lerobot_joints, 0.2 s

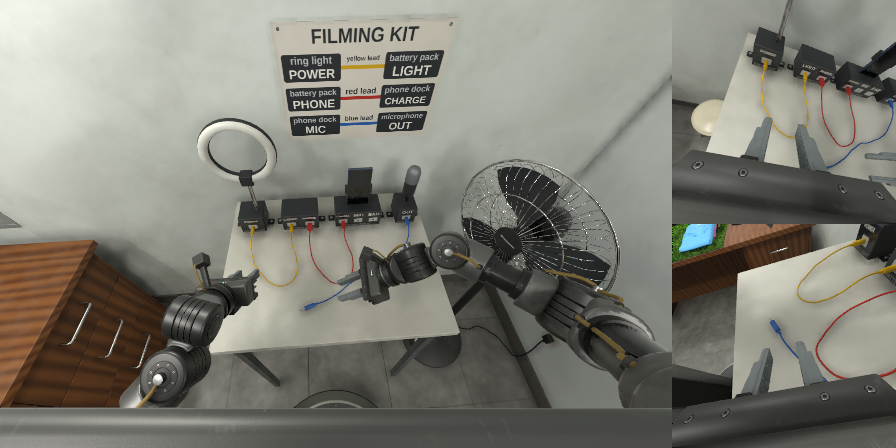R joints 37 29 -64 95 -51 -6 -146, 425 -18 69, -3 77 -64, 100 4 0, 34. L joints -10 25 -31 133 25 -67 -161, 433 217 137, 74 -11 -66, -1 -99 15, 34. Torso joints 902. Base. Head 0 52. Camera 125 0 740, 61 0 -79, 0 -100 0
{"right_j1.pos": 37.3, "right_j2.pos": 29.2, "right_j3.pos": -63.8, "right_j4.pos": 95.2, "right_j5.pos": -50.8, "right_j6.pos": -6.1, "right_j7.pos": -145.7, "right_grip.pos": 30, "left_j1.pos": -9.9, "left_j2.pos": 24.9, "left_j3.pos": -31.1, "left_j4.pos": 133.4, "left_j5.pos": 25.1, "left_j6.pos": -67.1, "left_j7.pos": -161.3, "left_grip.pos": 30, "t1.pos": 901.6, "forward.pos": 0.0, "left.pos": 0.0, "turn_left.pos": 0.0, "pan.pos": 0.0, "tilt.pos": 52.3}

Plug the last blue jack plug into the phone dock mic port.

{"right_j1.pos": 44.3, "right_j2.pos": 21.9, "right_j3.pos": -69.2, "right_j4.pos": 83.0, "right_j5.pos": -57.5, "right_j6.pos": 3.3, "right_j7.pos": -154.7, "right_grip.pos": 30, "left_j1.pos": -9.9, "left_j2.pos": 25.0, "left_j3.pos": -31.1, "left_j4.pos": 133.4, "left_j5.pos": 25.1, "left_j6.pos": -67.0, "left_j7.pos": -161.1, "left_grip.pos": 30, "t1.pos": 901.6, "forward.pos": 0.0, "left.pos": 0.0, "turn_left.pos": 0.0, "pan.pos": 0.0, "tilt.pos": 52.3}
